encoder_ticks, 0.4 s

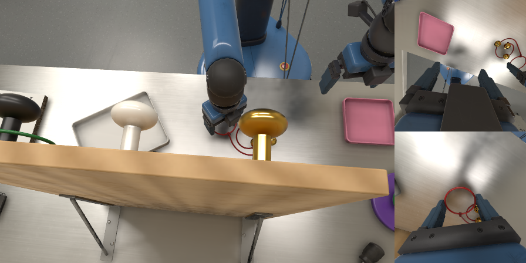R joints 1 15 70 0 -84 -27, 530 -228 39, 3 -1 -100, -43 90 -2, 71. L joints -21 22 86 0 -108 21, 531 40 181, 0 0 -100, 0 -100 0, 94. Torso joints 801. Camera 794 -278 769, -32 -3 -95, 11 99 -7
2063,2220,2850,2042,1091,1745,71,1805,2298,3026,2048,820,2291,94,801

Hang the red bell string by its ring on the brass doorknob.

2039,2132,3110,2007,1067,1510,62,1806,2299,3023,2048,821,2290,94,801
